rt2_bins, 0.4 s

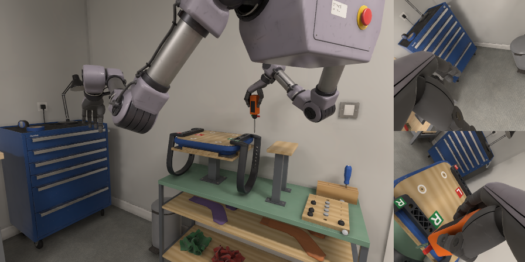R 551 -360 1213, 19 -25 -95, 77 64 -2, 31, tips 31 25 123, 23 73 126, 5 69 125, -12 63 121, -32 66 109. L 592 425 1121, 0 0 -100, -100 0 0, 96, tips 15 12 123, 26 -105 124, 5 -106 125, -16 -106 122, -40 -102 103. Base. Camera -352 484 1263, 87 -47 -17, -47 -88 2

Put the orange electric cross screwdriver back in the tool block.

0 105 66 116 113 115 75 210 128 128 128 128 128 128 128 128 128 128 128 128 128 128 128 128 128 128 128 128 128 0 128 128 128 128 128 128 128 128 128 128 128 128 128 128 128 128 128 128
